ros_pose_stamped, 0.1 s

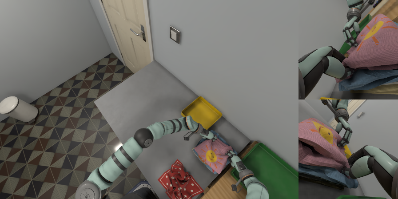R 717 -64 70, 21 41 -89, 40 79 46, 2, tips 12 33 104, 17 47 105, 3 48 105. L 714 57 70, 20 -35 -91, -44 80 -41, 0, tips 12 -35 103, 15 -48 105, 4 -47 105. Base. Camera 381 82 983, 22 43 -88, 77 -62 -11
right_pose: {position: {x: 0.7175, y: -0.0645, z: 0.0696}, orientation: {x: 0.228, y: 0.944, z: 0.233, w: 0.055}}
right_gripper: {position: 0.0022}
right_thumb: {thumb_x: 0.0124, thumb_y: 0.0327, thumb_z: 0.1038}
right_index: {index_x: 0.0167, index_y: 0.0469, index_z: 0.1055}
right_middle: {middle_x: 0.0035, middle_y: 0.0483, middle_z: 0.1052}
left_pose: {position: {x: 0.7139, y: 0.0567, z: 0.0697}, orientation: {x: -0.244, y: 0.947, z: -0.200, w: 0.054}}
left_gripper: {position: 0.0004}
left_thumb: {thumb_x: 0.0121, thumb_y: -0.0347, thumb_z: 0.1027}
left_index: {index_x: 0.0151, index_y: -0.0484, index_z: 0.1050}
left_middle: {middle_x: 0.0035, middle_y: -0.0470, middle_z: 0.1045}
base: {forward: 0.0000, left: 0.0000, turn_left: 0.000}

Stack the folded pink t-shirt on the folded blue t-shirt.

right_pose: {position: {x: 0.7168, y: -0.0658, z: 0.0693}, orientation: {x: 0.227, y: 0.946, z: 0.224, w: 0.056}}
right_gripper: {position: 0.0000}
right_thumb: {thumb_x: 0.0134, thumb_y: 0.0317, thumb_z: 0.1038}
right_index: {index_x: 0.0177, index_y: 0.0479, index_z: 0.1045}
right_middle: {middle_x: 0.0034, middle_y: 0.0493, middle_z: 0.1052}
left_pose: {position: {x: 0.7136, y: 0.0573, z: 0.0699}, orientation: {x: -0.244, y: 0.947, z: -0.199, w: 0.054}}
left_gripper: {position: 0.0000}
left_thumb: {thumb_x: 0.0131, thumb_y: -0.0307, thumb_z: 0.1037}
left_index: {index_x: 0.0171, index_y: -0.0494, index_z: 0.1050}
left_middle: {middle_x: 0.0035, middle_y: -0.0500, middle_z: 0.1045}
base: {forward: 0.0000, left: 0.0001, turn_left: 0.000}
